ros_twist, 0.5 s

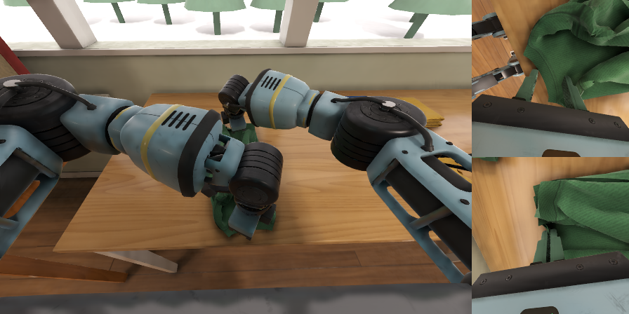R 712 -9 19, 42 0 -91, -88 -24 -41, 3. L 347 -36 22, 0 0 -100, 89 -46 0, 45. Base. Head -1 50. Camera 218 -2 421, 65 -2 -76, -2 -100 0

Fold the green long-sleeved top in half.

right_twist: {linear: {x: 0.000, y: 0.000, z: 0.000}, angular: {x: 0.00, y: 0.00, z: 0.00}}
right_gripper: {position: 0.003}
left_twist: {linear: {x: 0.000, y: 0.000, z: -0.013}, angular: {x: 0.00, y: 0.00, z: 0.00}}
left_gripper: {position: 0.045}
cmd_vel: {linear: {x: 0.000, y: 0.000}, angular: {z: 0.000}}
head: {pan: 0.00, tilt: 0.00}
